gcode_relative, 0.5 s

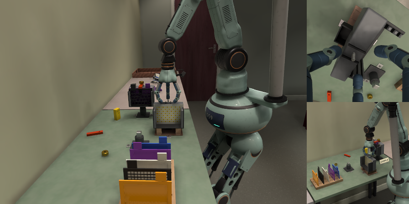R 298 -52 935, 0 0 -100, 44 90 0, 59, tips 0 -37 147, 33 19 147, -33 19 147. Base. Camera 693 779 1222, -34 -89 -31, -93 37 -4

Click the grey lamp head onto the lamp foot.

G91 G1 X1.1 Y1.2 Z-30.5 A-0.1 B-0.3 C0.2 S59.6
